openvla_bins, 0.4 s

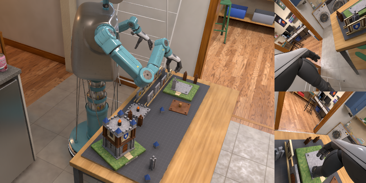R 234 -140 1831, -8 82 57, 99 -1 16, 32, tips 15 23 124, 24 70 125, 6 70 125. L 47 -339 2157, -12 82 57, -99 -4 -14, 96, tips 15 12 123, 21 -106 124, 4 -106 125. Base. Camera 1059, 7 -82 -57

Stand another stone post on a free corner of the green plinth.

116 113 159 135 54 77 86 128 128 128 128 128 128 128 128 128 128 128 128 128 128 128 255 128 128 128 128 128 128 128 128 128 128 128 128
